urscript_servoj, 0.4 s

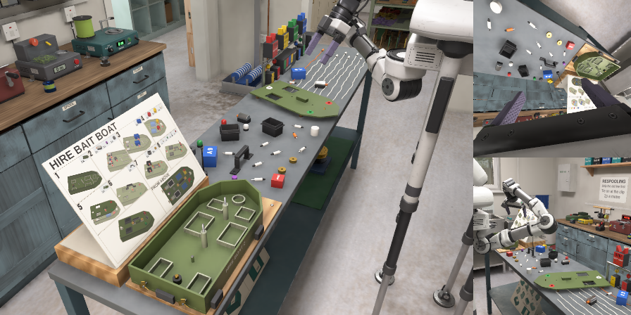R joints 43 105 -33 131 -65 98 -118, 496 174 370, 37 41 -84, -65 76 8, 110. Torso joints 630. Base. Camera 152 1383 790, 39 -74 -55, -89 -46 -2
servoj([0.7433, 1.8384, -0.5732, 2.2880, -1.1335, 1.7096, -2.0552])
rq_move(0)
set_torso([0.630])
set_base([0.000, 0.000, 0.0000])

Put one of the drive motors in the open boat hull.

servoj([0.8886, 1.8212, -0.5737, 2.3425, -1.1168, 1.7072, -2.0175])
rq_move(93)
